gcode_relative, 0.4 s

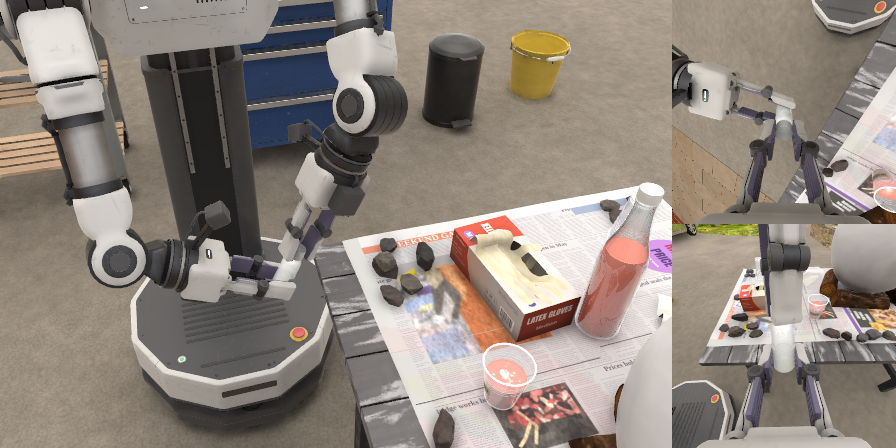R 620 50 198, 3 91 -42, 100 -3 1, 24. L 620 79 255, 0 -42 -91, -26 88 -40, 21. Camera 1215 -38 803, -74 21 -64, 27 96 0

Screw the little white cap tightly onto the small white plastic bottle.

T1 G91 G1 X0.0 Y0.0 Z0.0 A0.0 B0.0 C0.0 S16.5
T2 G91 G1 X-0.6 Y0.3 Z-0.2 A5.3 B-15.6 C-37.1 S16.1
